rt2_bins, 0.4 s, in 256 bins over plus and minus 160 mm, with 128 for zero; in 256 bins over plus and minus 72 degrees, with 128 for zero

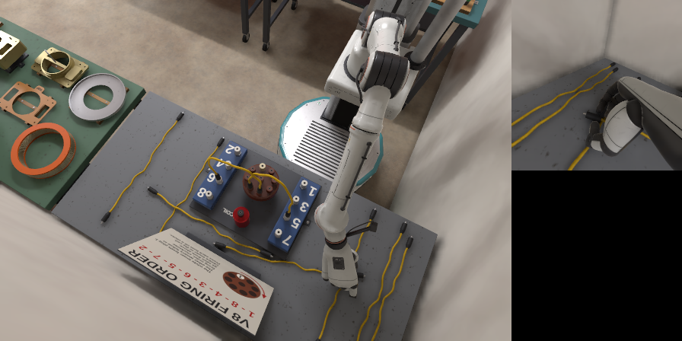R 763 287 6, -17 41 -90, 93 38 0, 13, tips 24 43 154, 25 91 156, 9 62 105, -14 57 94, -30 56 84. Base. Camera 977 26 1129, -32 -18 -93, -48 88 -1

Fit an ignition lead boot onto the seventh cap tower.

0 128 129 121 127 127 129 231 128 128 128 128 128 128 128 128 128 128 128 128 128 128 128 128 128 128
